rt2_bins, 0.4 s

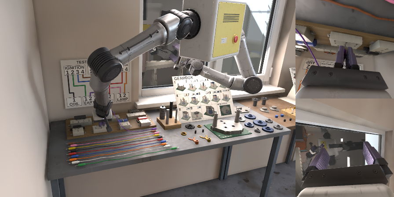R 283 -63 1185, 85 20 48, -52 38 76, 94. L 369 424 832, 50 -24 -83, 44 90 0, 9. Base. Camera -616 1082 1411, 65 -67 -35, -71 -70 3

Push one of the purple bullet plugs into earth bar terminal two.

0 128 128 128 128 128 128 0 128 128 123 128 128 128 254 128 128 128
